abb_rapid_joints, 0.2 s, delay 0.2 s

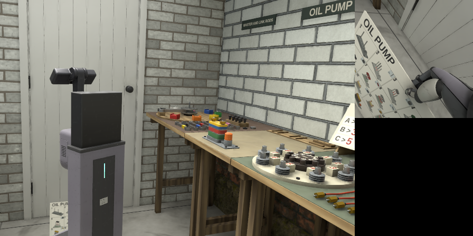R joints 71 48 43 79 -143 -23 106, 421 -289 262, -25 15 -96, 89 -36 -29, 0, tips 14 34 104, 18 44 106, 3 43 104, -11 41 102. Torso joints 431. Base. Camera -1283 884 1203, 61 -78 -16, -78 -62 6
MoveAbsJ [70.8,48.5,43.1,78.7,-143.2,-23.0,106.4], vmax, fine, tool0;
g_MoveTo 0.0;
Set_thumb [13.7,34.3,103.9];
Set_index [18.4,44.5,106.1];
Set_middle [3.3,43.1,104.4];
Set_ring [-10.8,41.1,102.5];
Set_torso [430.8];
Set_base [0.0,0.0,0.0];

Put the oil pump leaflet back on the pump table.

MoveAbsJ [73.2,56.3,45.3,94.3,-151.3,-32.8,110.1], vmax, fine, tool0;
Set_thumb [15.6,61.8,89.1];
Set_index [15.7,23.9,96.3];
Set_middle [4.4,36.9,100.4];
Set_ring [-9.6,36.4,100.1];
